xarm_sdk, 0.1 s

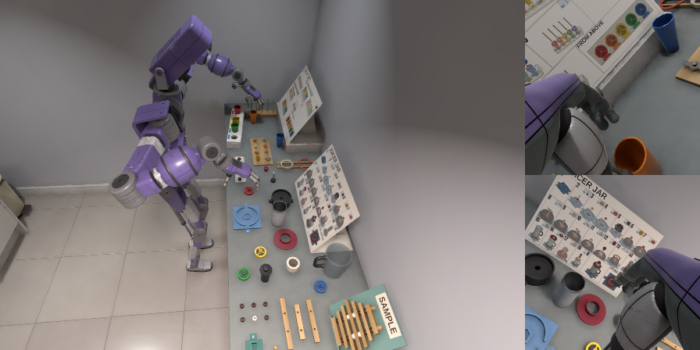R 292 -390 1193, 0 0 -100, 100 0 0, 96, tips 15 -12 123, 21 106 124, 4 106 125, -13 107 122. L 404 437 983, 0 0 -100, -94 34 0, 58, tips 15 -10 125, 24 -83 126, 7 -83 126, -10 -40 66. Base. Camera 267 -1187 2070, 9 69 -72, 100 -9 4
right.set_servo_cartesian([291.9, -390.1, 1192.8, -180.0, 0.0, 89.9])
right.set_gripper_position(850)
right.move_thumb(15.0, -12.0, 123.1)
right.move_index(21.1, 105.6, 124.2)
right.move_middle(4.0, 106.3, 125.3)
right.move_ring(-12.5, 106.7, 121.6)
left.set_servo_cartesian([403.7, 437.0, 982.9, 180.0, 0.3, -109.6])
left.set_gripper_position(517)
left.move_thumb(15.0, -10.0, 124.6)
left.move_index(24.1, -83.5, 125.5)
left.move_middle(6.8, -83.3, 125.5)
left.move_ring(-9.9, -40.0, 65.5)
base.move(0.0, 0.0, 0.0)

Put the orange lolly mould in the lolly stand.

right.set_servo_cartesian([291.8, -389.9, 1192.9, -180.0, 0.0, 89.9])
left.set_servo_cartesian([403.8, 437.0, 980.9, 180.0, 0.3, -109.7])
left.set_gripper_position(521)
left.move_thumb(15.4, -9.4, 124.6)
left.move_index(24.1, -83.7, 125.5)
left.move_middle(6.7, -83.3, 125.5)
left.move_ring(-9.8, -40.0, 65.6)
base.move(0.1, 0.1, 0.0)
